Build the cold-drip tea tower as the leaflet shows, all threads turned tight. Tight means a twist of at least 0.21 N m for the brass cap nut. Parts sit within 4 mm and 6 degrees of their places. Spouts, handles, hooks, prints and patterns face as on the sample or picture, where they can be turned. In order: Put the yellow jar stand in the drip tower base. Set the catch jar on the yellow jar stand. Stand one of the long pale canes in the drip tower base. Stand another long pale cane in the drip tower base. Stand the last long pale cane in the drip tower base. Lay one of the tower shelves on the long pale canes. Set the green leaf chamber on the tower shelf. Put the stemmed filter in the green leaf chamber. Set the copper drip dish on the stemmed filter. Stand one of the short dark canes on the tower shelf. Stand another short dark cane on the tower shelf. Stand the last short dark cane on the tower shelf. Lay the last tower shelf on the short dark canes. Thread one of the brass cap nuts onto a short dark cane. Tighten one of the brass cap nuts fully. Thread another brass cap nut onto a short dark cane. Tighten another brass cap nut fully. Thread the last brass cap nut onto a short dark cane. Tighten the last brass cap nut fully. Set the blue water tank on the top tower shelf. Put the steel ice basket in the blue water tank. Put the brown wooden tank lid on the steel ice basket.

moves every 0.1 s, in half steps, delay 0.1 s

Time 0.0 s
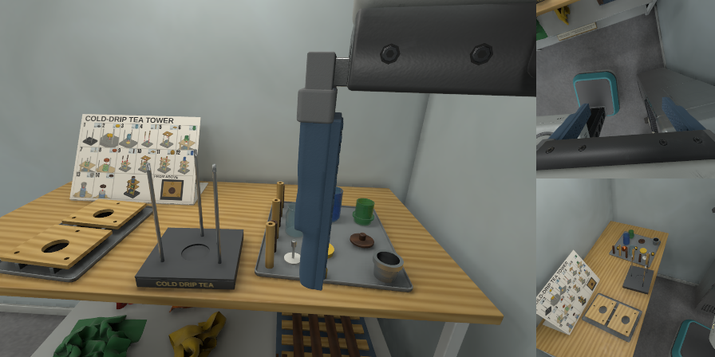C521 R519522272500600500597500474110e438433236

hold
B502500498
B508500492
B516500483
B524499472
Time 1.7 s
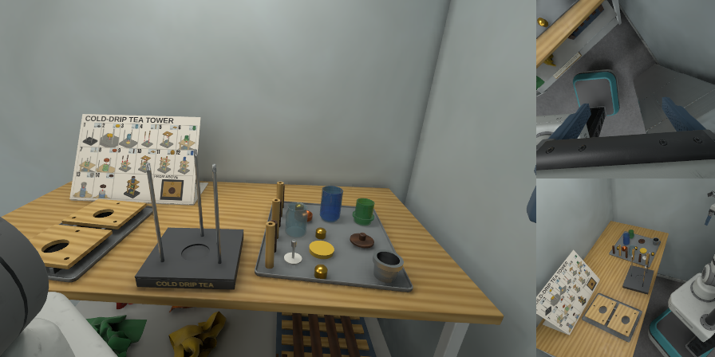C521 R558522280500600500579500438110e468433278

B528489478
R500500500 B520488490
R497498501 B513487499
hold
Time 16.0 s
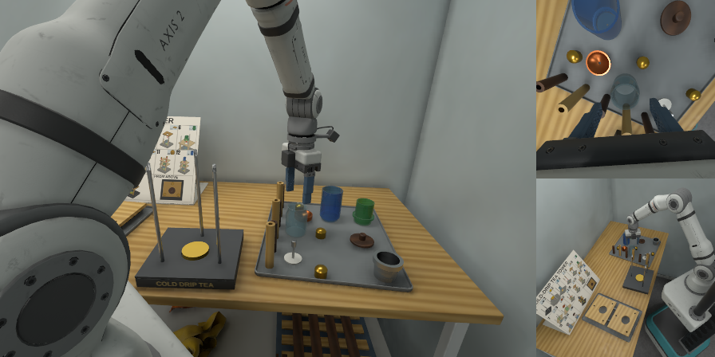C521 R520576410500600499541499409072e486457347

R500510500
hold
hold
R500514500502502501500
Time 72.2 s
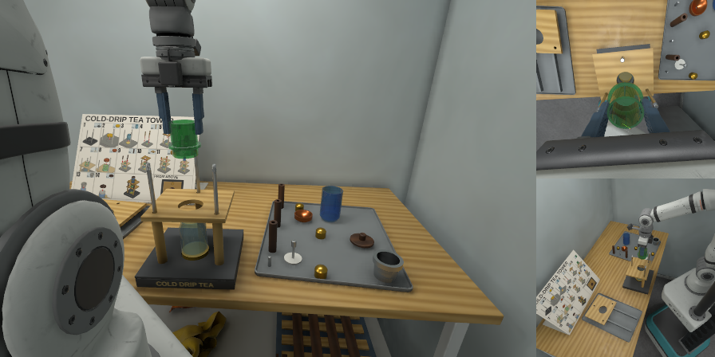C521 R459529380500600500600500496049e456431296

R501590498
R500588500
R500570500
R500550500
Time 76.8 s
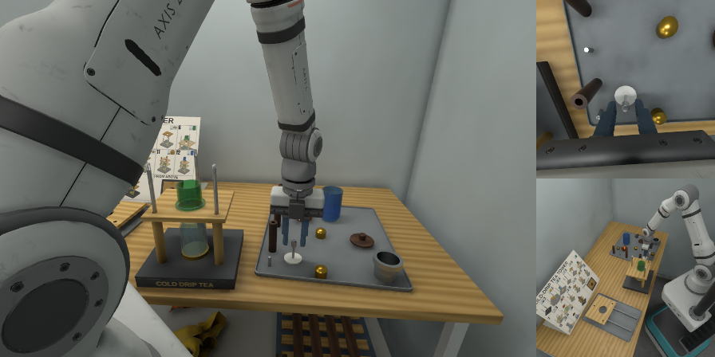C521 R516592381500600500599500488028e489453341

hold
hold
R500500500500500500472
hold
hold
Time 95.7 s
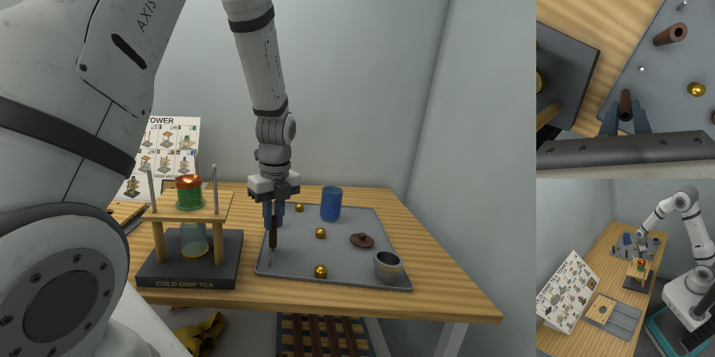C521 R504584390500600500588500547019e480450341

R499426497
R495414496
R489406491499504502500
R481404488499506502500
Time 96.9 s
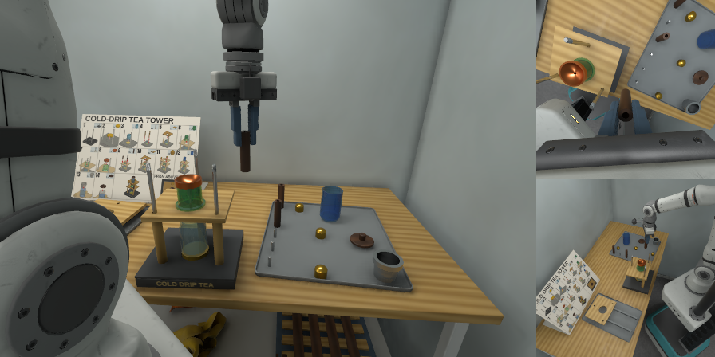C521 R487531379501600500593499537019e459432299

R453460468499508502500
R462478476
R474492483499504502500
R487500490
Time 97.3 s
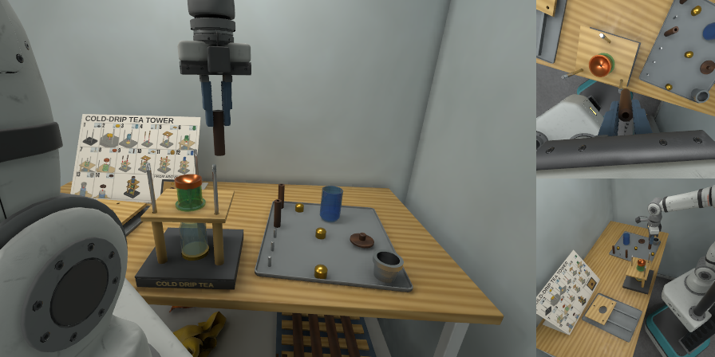C521 R476522372500600500595500533019e455431287

hold
hold
hold
R500514500
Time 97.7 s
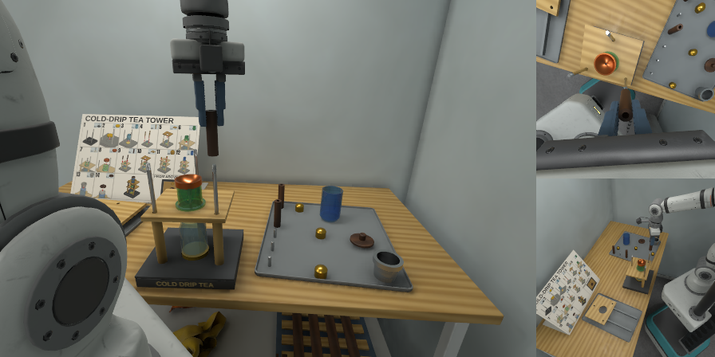C521 R475522371499600500595500531019e455431285

R500528500
R500532500
R500528500
R500526500
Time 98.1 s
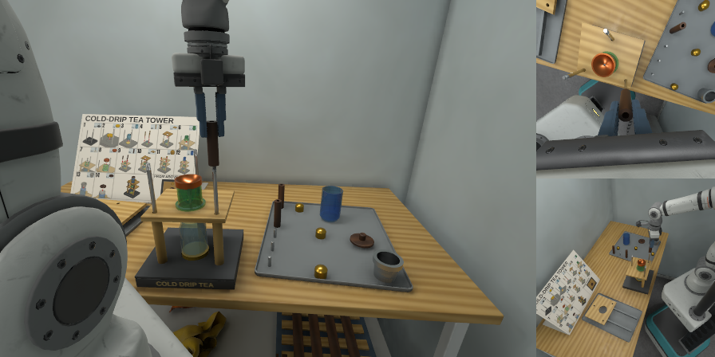C521 R475527371499600500595501531019e455431287

R500522500
R500512500
hold
hold
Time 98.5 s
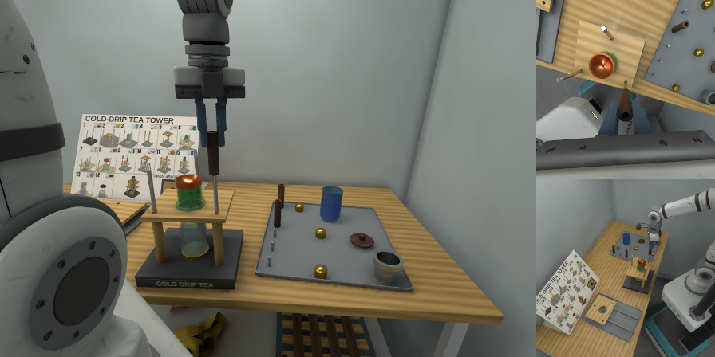C521 R475531371500600500595500531019e456431289

R500516500
R500536500499500497500
R500558500
R500574500
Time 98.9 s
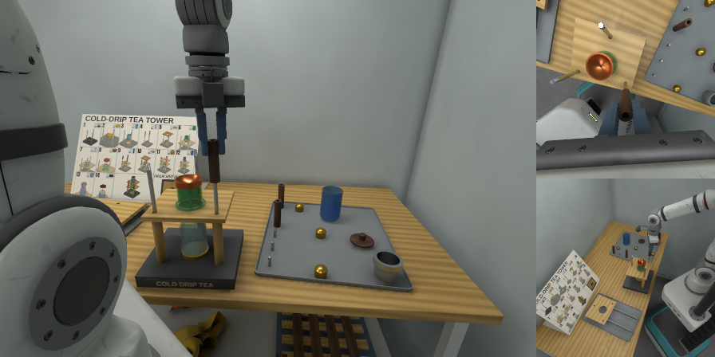C521 R475536371501600500595500531019e456431291

R500572500
R500558500
R500538500
R500524500
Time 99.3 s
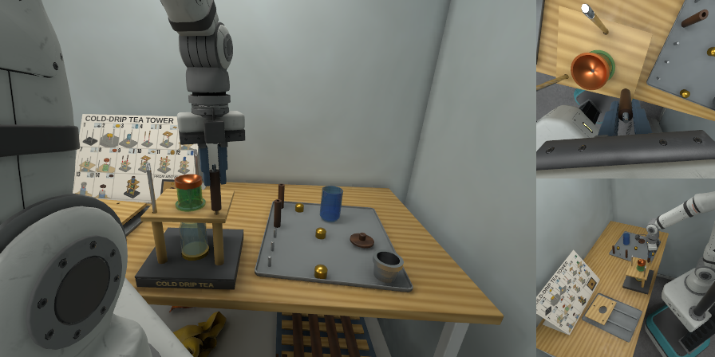C521 R475550371501600499595500531019e458432300

hold
hold
R501502498500500500513
hold
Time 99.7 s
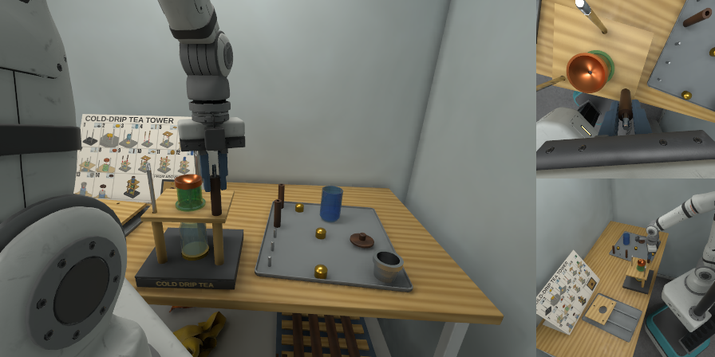C521 R475552371501600500595499531019e459432303

hold
hold
R500496500
R500480500
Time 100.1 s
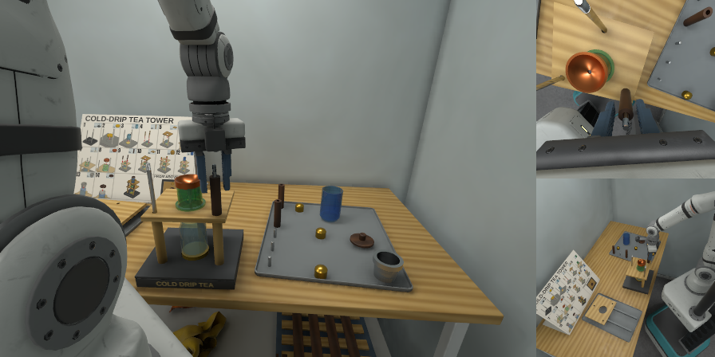C521 R475553371501600500595500531032e459432303

R500462500
R500440500
R501426503
R507436514500502500500
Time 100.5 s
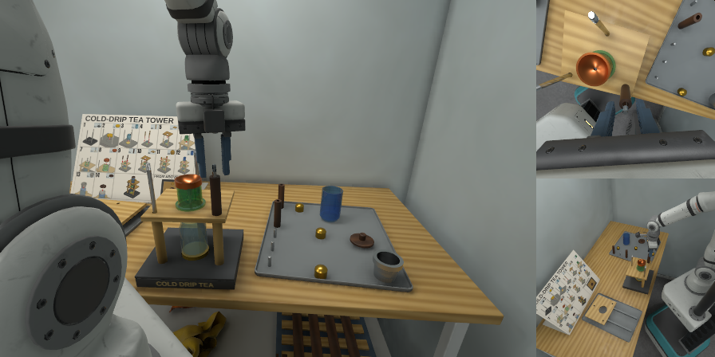C521 R475543371501600500595499531032e457431297

R519460529
R535494553500504500500
R548524569500506500504
R553546577500508500500
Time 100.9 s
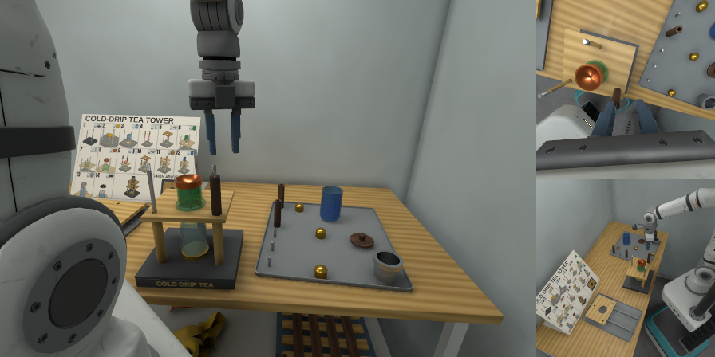C521 R480537379501600500596499529032e458432298

R553556577500508500500
R551562577500506500500
R550566574500506500500
R549570571500506500500
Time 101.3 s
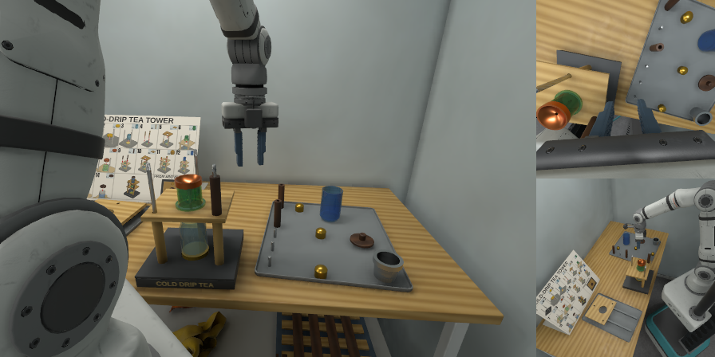C521 R492549395500600499597500524036e466437320

R547572571503508499500
R546574568503508499500
R543574565501506498500
R538566556500506500500
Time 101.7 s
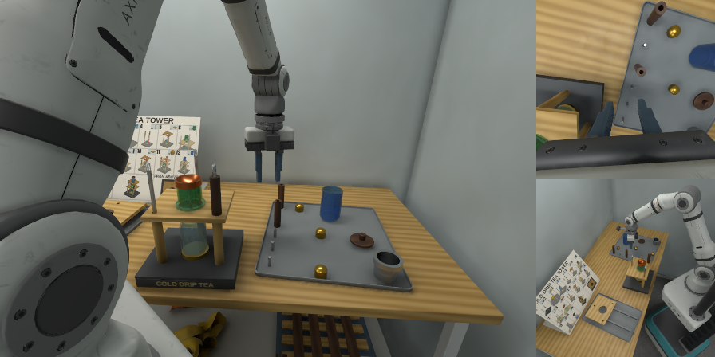C521 R502565410500600499598500519036e474448339

R530554542502506501500
R519540527503506499500
R509526515
R501512507
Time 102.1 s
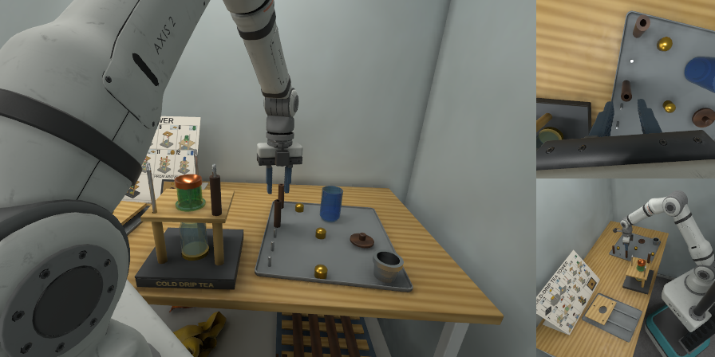C521 R508576418500600499599500515036e480458351

R501502503
hold
hold
R498514499
R498530499
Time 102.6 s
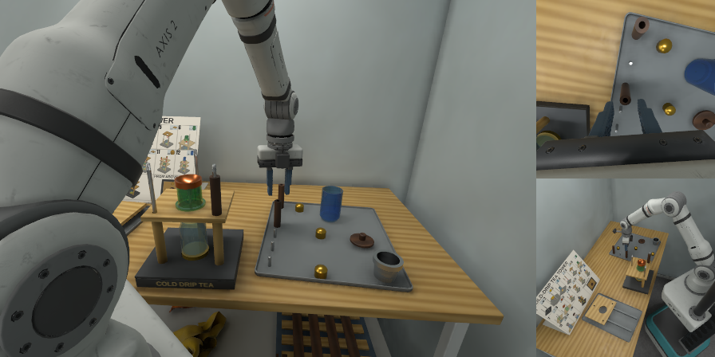C521 R508577419500600500599500515036e481459352

R500542500
R500542500
R501536498
R500526500
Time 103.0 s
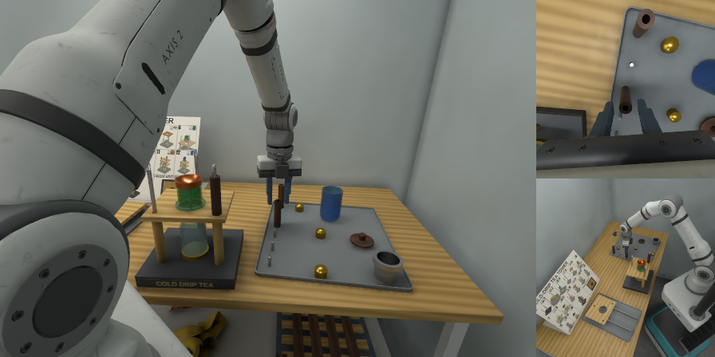C521 R508586419500600499599500515036e482463356

hold
R500504500
hold
hold
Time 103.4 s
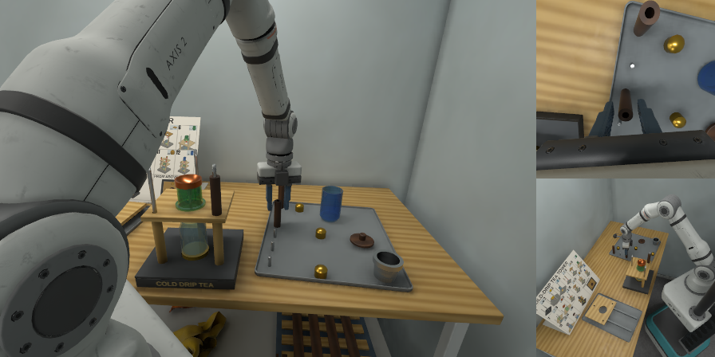C521 R508588419500600500599500515036e482464357

R500498500500502500464
hold
hold
hold
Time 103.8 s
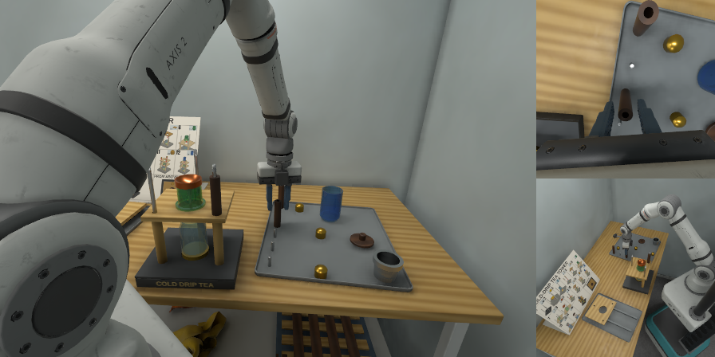C521 R508588419500600500599500514031e482464357

hold
hold
R498498499
R500484500
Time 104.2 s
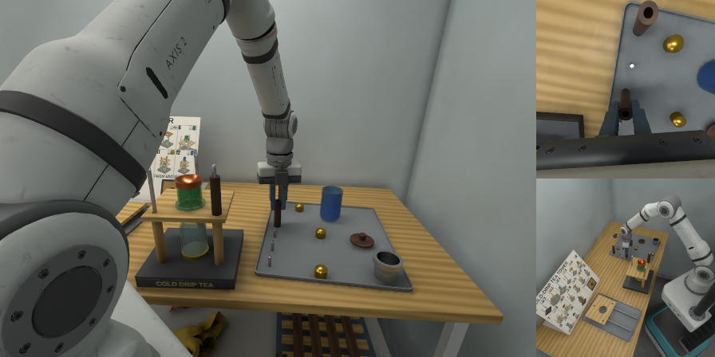C521 R508588419500600500599500514018e482464357

R500466500
R501452498
R497440497
R491422496
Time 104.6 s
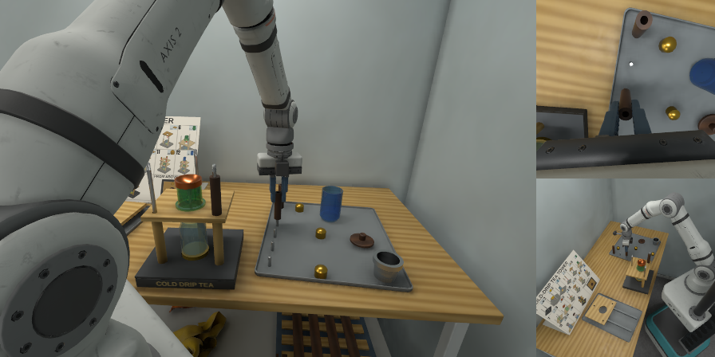C521 R508580419500600500599500514018e481461354

R481408493
R469402485
R459402479
R448406475
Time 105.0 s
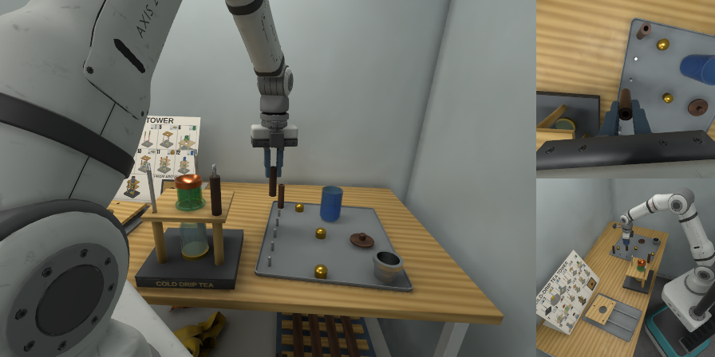C521 R502558416501600500599500514018e474449342

R440410472
R435418468
R430422465
R426428464
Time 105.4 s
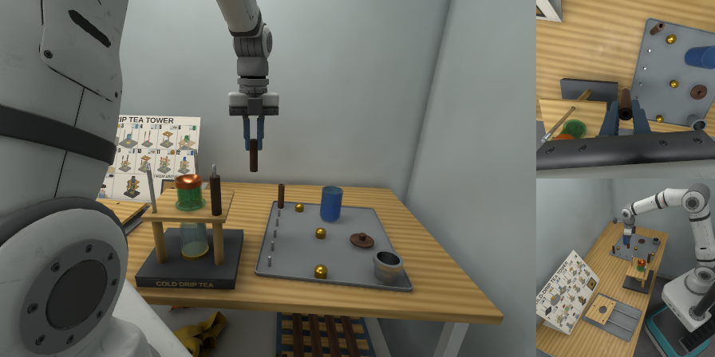C521 R490542410501600500599499514018e468442332

R422432462
R419438461
R421444462
R428456465
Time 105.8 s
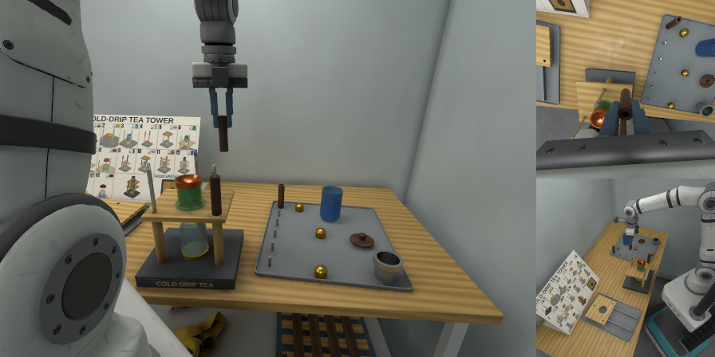C521 R472527402501600500599499514018e460436317

R440470472
R456486480
R472498489
R487500495
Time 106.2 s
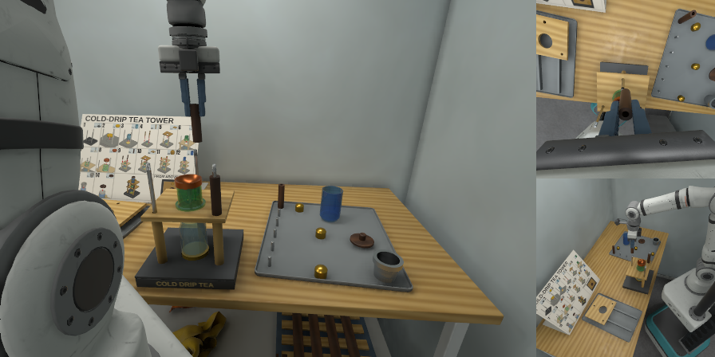C521 R461522397501600500599499514018e456433309

hold
hold
hold
R500514500
R500528500500498500500
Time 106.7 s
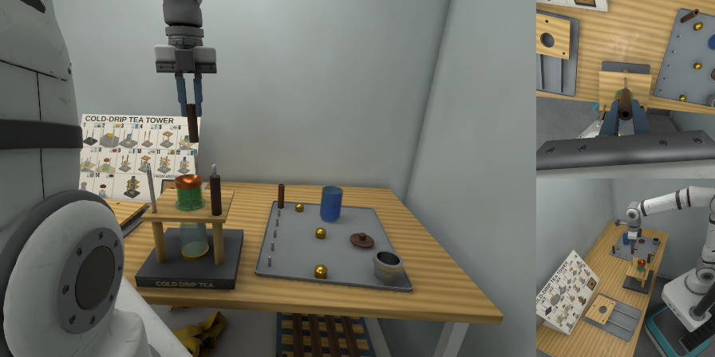C521 R460522396500600500599500514018e456433308

R502532501
R502528501500500500500
R500524500
R500522500
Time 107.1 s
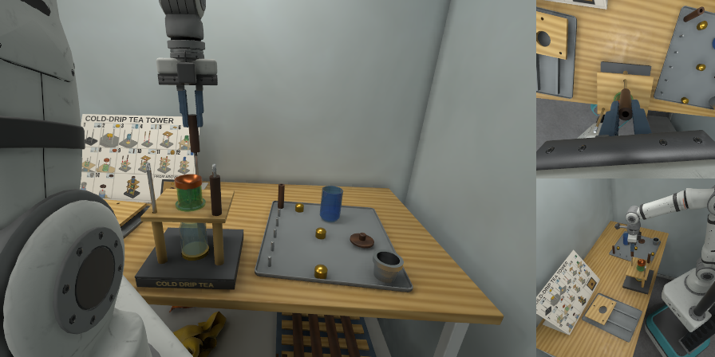C521 R460529396500600499599500514018e456434311

R500514500
hold
hold
hold
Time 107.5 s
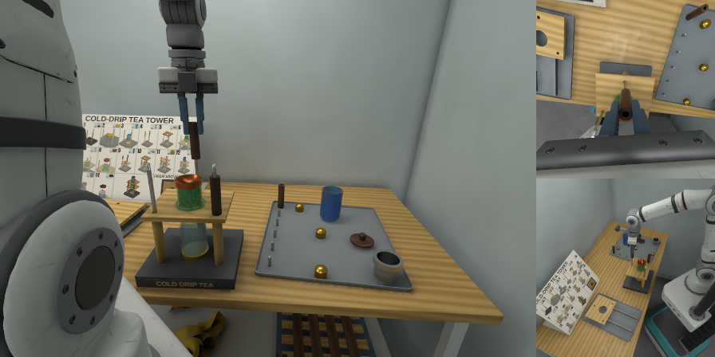C521 R460531396500600499599500514018e456434312

R500516500
R500534500
R500558500
R500574500502498501500
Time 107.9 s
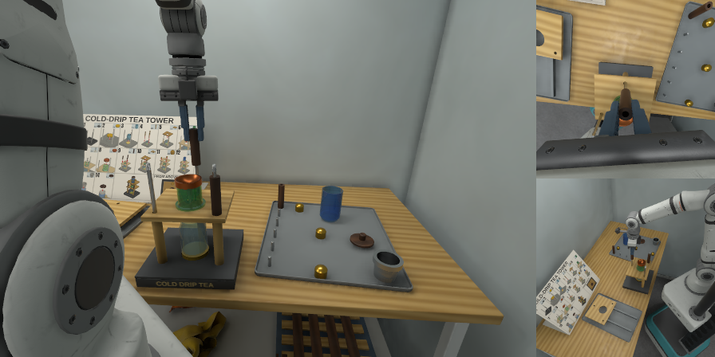C521 R460536396500600499599500514018e456434313

R501572498
R501556498
R500538500
R500524500
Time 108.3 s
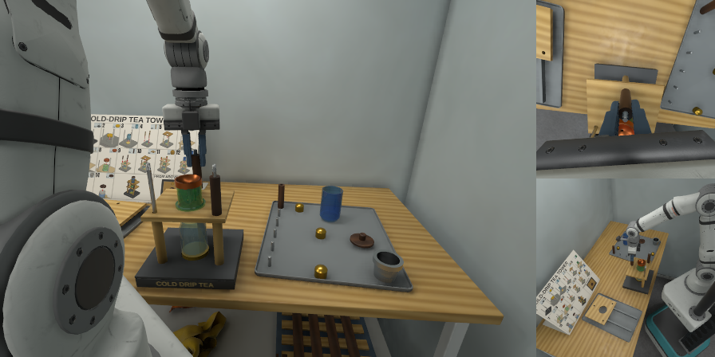C521 R460551396500600500599500515018e456437321

R500510500
hold
R500504500
hold
R500504500500500500514
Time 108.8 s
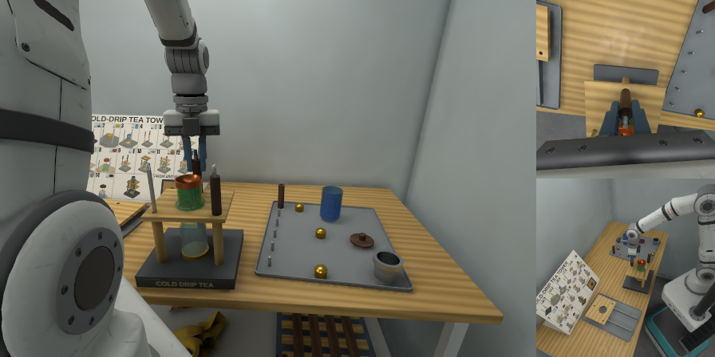C521 R460552396500600500599500515018e456437322

hold
hold
hold
R500496500
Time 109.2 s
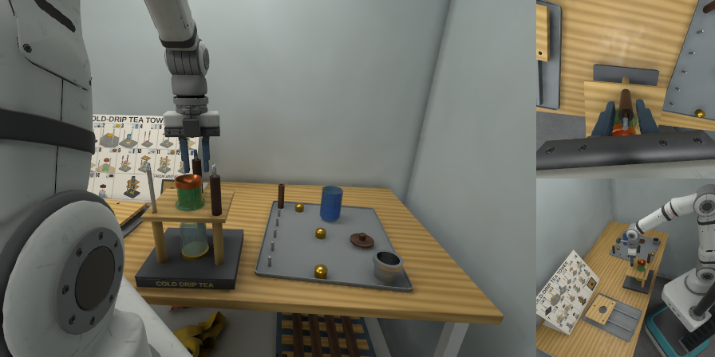C521 R460553396500600500599500515032e456437322

R500480500
R500462500
R500440500
R502426501
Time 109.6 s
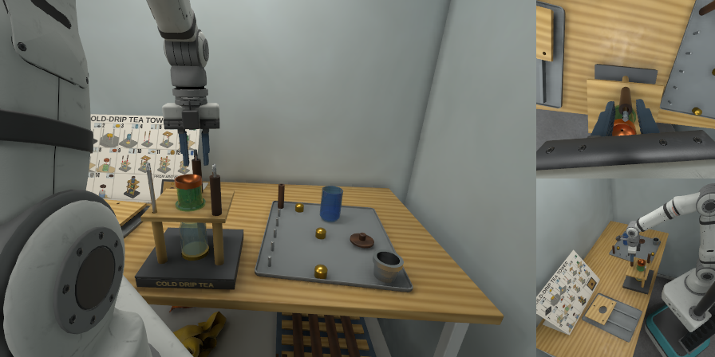C521 R460547396500600500599500515032e456436320

R513436512
R526458526498502499504
R546490547
R561516563500502500500
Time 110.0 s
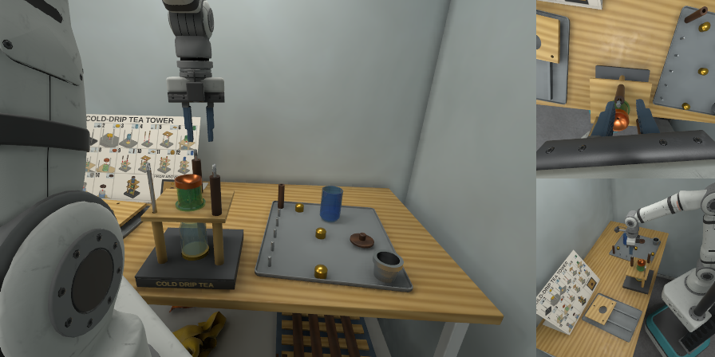C521 R464535400500600500599500514032e457435316

R570534571500504500500
R572544572500504500500
R569552569500504500500
R567556568
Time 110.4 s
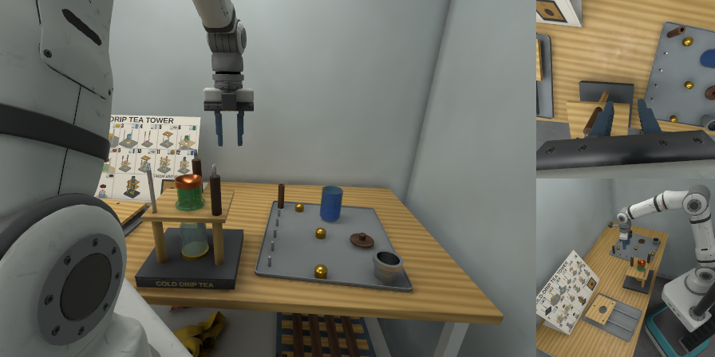C521 R479543415500600499599500512036e463441331

R567558568501502498500
R566558567501504498500
R565562565
R565564565502504501500
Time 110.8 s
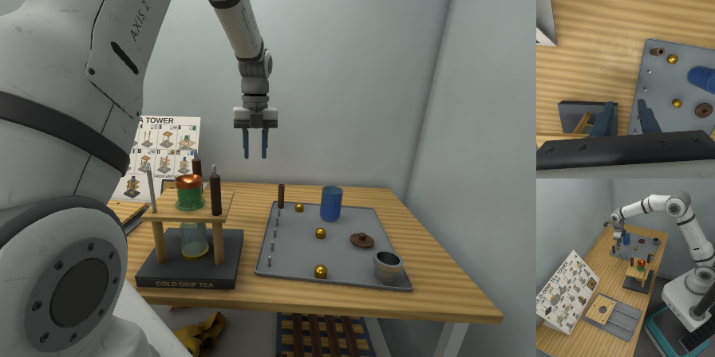C521 R494556429500600499600500510036e471453348

R563564564
R558564560501504498500
R549558550
R538548539503502499500
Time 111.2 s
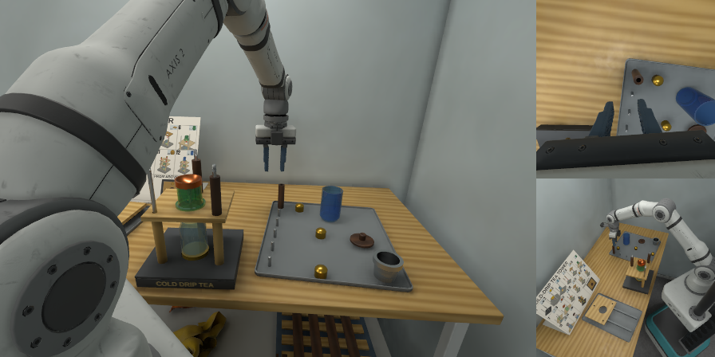C521 R507570442500600499600500507036e479468362

R526536526503502499500
R516524515
R506512507
hold
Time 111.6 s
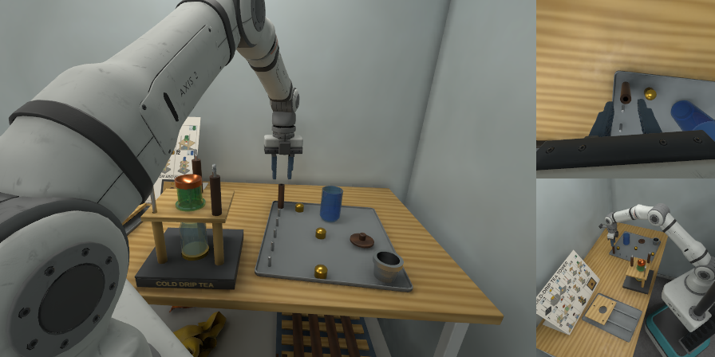C521 R512577447500600500600500506036e483479368

hold
hold
R497514501
R497530501499502502500
R500542500
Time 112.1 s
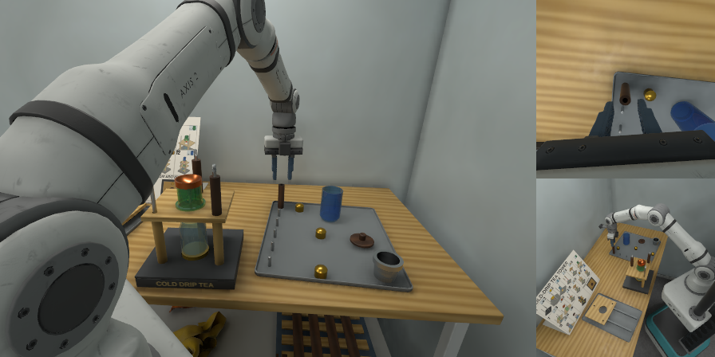C521 R512579447500600500600500506036e483480369

R502542501500500500500
R499536497
R498526499
R500512500
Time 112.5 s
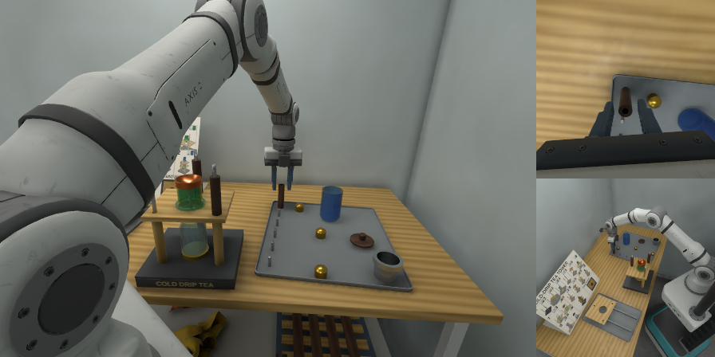C521 R512587447500600499600500505036e484483371

R500504500
hold
hold
R500500500500500500464
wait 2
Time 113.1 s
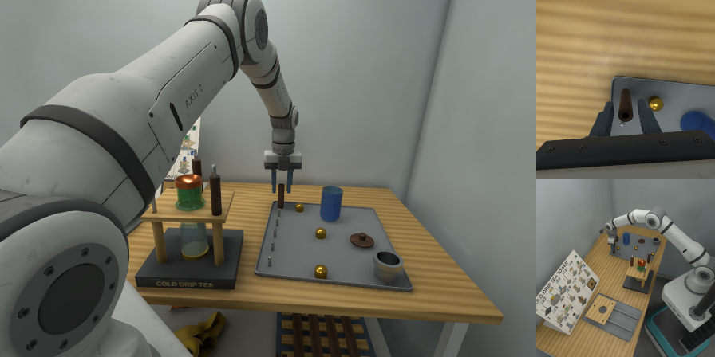C521 R512589447500600499600500505036e484484371

hold
hold
hold
R500496500
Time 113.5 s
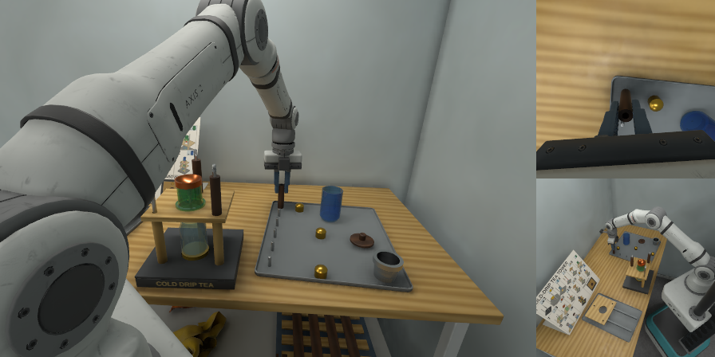C521 R512589447500600499600500505019e484484371

R500482500
R500466500
R499452497
R499440497
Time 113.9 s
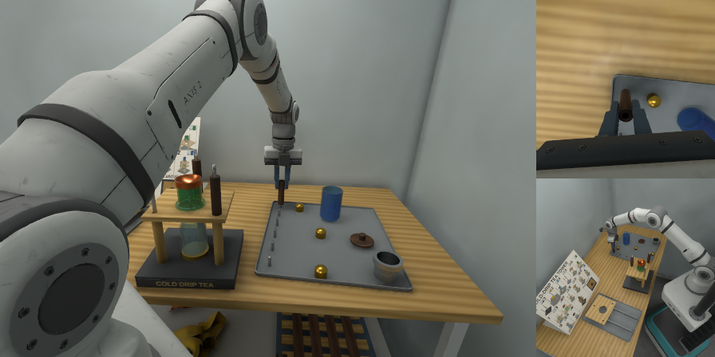C521 R512584447500600499600500505019e484483370

R496424494
R489410489
R476404475
R464408460
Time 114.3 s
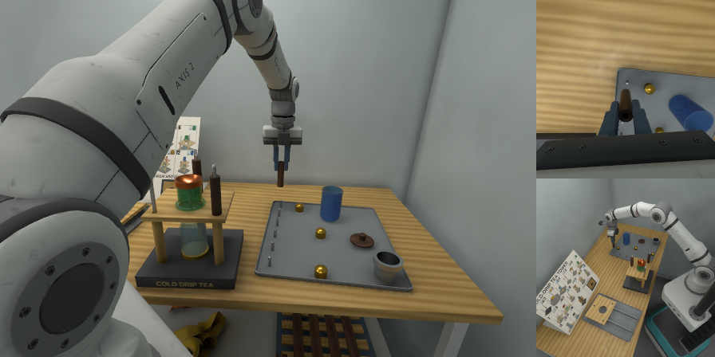C521 R510567446500600500600500505019e482474365

R456416448500502500500
R448424440
R444430436498502499500
R441436433497504501500
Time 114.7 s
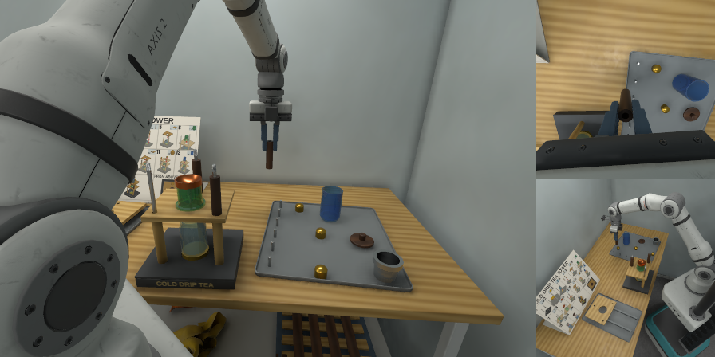C521 R500549434500600500600500504019e475458353

R438440430
R436444429
R434450428500502500500
R435454426
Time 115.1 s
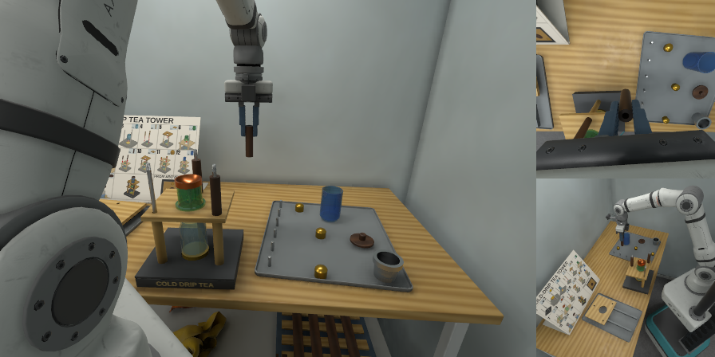C521 R487536419500600500600500503019e467445337

R434456424498502499500
R434458424497504501500
R431462425
R432464423499502502500
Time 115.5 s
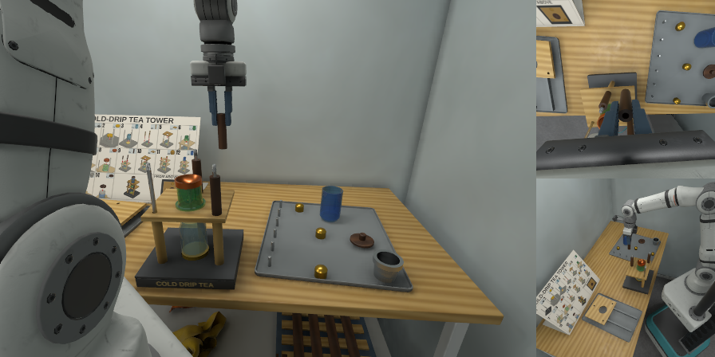C521 R472527403500600500600500500019e460436319

R431468420500502500500
R429472420500502500500
R430478422497502501500
R433484426497502501500
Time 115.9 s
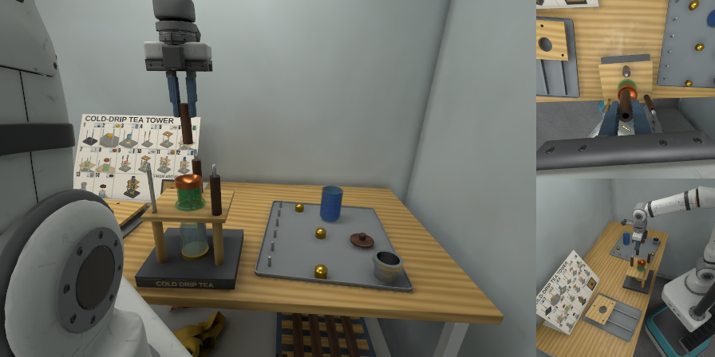C521 R457520386501600500600499499019e455432300

R440494435499502502500
R453504446499502502500
R470514467
R484518485
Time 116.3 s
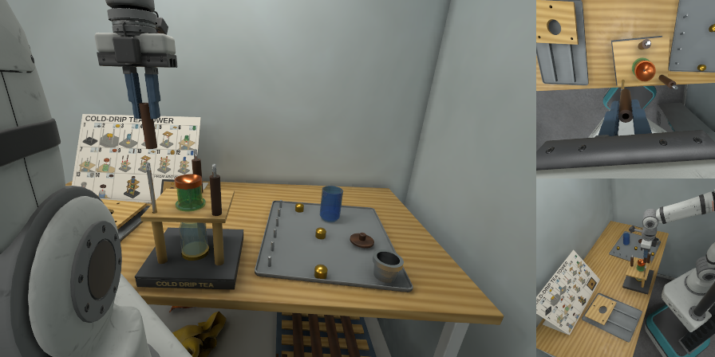C521 R445520373500600500600500497018e455431286

R493512495
hold
hold
hold
R500514500
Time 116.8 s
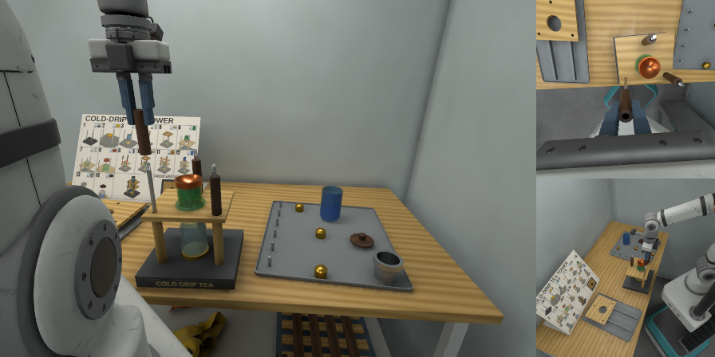C521 R444522372500600499600500497018e455431286

R500526500
R499530502
R501528503
R500526500
